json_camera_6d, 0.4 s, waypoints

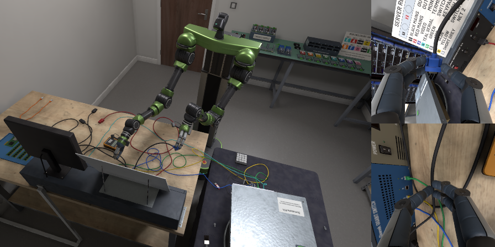R -457 216 1410, -43 87 23, 9 -21 97, 0, tips 0 -8 146, 12 6 147, -12 5 148. L -46 133 1212, -33 81 -48, -29 40 87, 26, tips 0 23 145, 12 -21 146, -12 -21 146. Base. Camera 2107, 8 -70 -70
{"right": {"position": [-0.457, 0.216, 1.410], "rotation": [-0.896, -0.443, -0.012, 0.091, -0.210, 0.973], "gripper": 0.000, "thumb": [0.000, -0.008, 0.146], "index": [0.012, 0.006, 0.147], "middle": [-0.012, 0.005, 0.148]}, "left": {"position": [-0.046, 0.133, 1.212], "rotation": [-0.898, -0.426, -0.107, -0.292, 0.395, 0.871], "gripper": 0.026, "thumb": [0.000, 0.023, 0.145], "index": [0.012, -0.021, 0.146], "middle": [-0.012, -0.021, 0.146]}, "base": [0.000, 0.000, 0.000]}

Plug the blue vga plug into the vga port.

{"right": {"position": [-0.459, 0.222, 1.414], "rotation": [-0.896, -0.445, -0.011, 0.090, -0.206, 0.974], "gripper": 0.000, "thumb": [0.000, 0.005, 0.140], "index": [0.012, -0.004, 0.143], "middle": [-0.012, -0.006, 0.142]}, "left": {"position": [-0.046, 0.132, 1.212], "rotation": [-0.898, -0.427, -0.107, -0.292, 0.395, 0.871], "gripper": 0.012, "thumb": [0.000, -0.007, 0.131], "index": [0.012, 0.003, 0.136], "middle": [-0.012, 0.003, 0.137]}, "base": [0.000, 0.000, 0.000]}
